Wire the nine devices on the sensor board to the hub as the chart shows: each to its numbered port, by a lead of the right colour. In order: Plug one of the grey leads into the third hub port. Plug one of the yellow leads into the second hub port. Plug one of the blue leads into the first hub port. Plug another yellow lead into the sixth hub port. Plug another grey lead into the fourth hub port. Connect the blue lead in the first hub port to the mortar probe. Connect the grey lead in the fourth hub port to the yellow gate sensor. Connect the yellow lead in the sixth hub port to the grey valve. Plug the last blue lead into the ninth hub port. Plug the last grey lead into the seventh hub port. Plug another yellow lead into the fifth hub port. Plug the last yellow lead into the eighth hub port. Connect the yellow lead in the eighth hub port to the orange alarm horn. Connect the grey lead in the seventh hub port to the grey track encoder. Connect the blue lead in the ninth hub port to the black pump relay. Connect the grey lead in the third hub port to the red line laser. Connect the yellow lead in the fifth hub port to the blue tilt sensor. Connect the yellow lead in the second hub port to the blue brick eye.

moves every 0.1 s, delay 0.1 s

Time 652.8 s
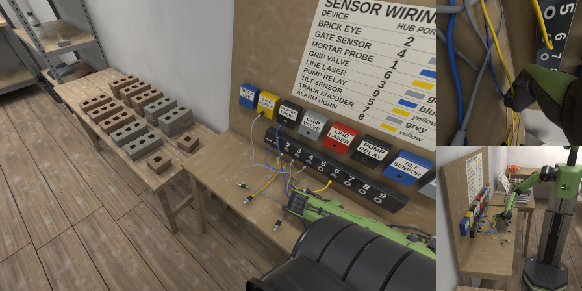C546 R607676326556569454566495575000t514537623i517548624m506543567r490540560e598605276 E466546

R499489499m500500497
R500493500500500498500i502486494r500501498
Rt501512497m500501498r500501498
Rr500501499
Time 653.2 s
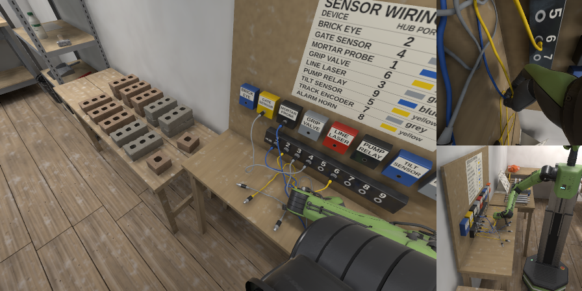C546 R607672326559567454566493575000t514536624i518547624m506544564r490541557e599603277 E466546

Rm500501499r500501499
Rr500501499
hold
Rr500501500
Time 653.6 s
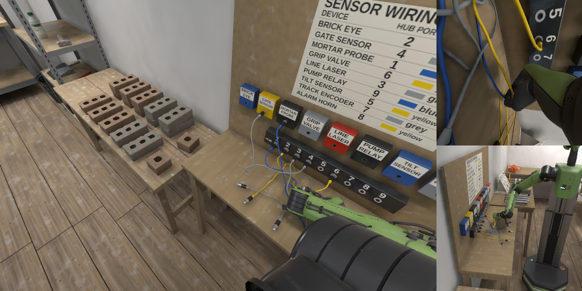C546 R607672326559567454566493575000t513536624i517548624m506545563r490543556e599603277 E466546

Rt503509497i502491496m500500501r500500502
Rt502500499i499506501m500499505r500499505
Rt502491500i498517501m500501508r500498506
Rt502489501i497520501m500499509r500499505
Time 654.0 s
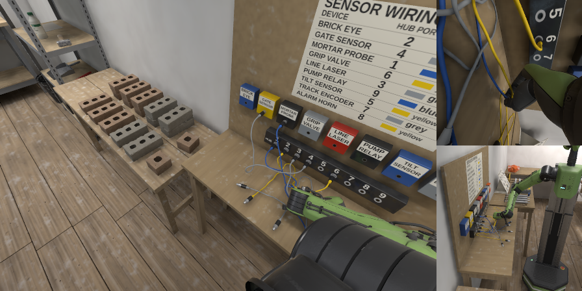C546 R607672326559567454566493575000t513536623i517551625m506544566r490542559e599603277 E466546

Rt502490501i498517499m500498505r500499505
Rt500496501i499507500m500499504r500499505
Ri500501500
hold
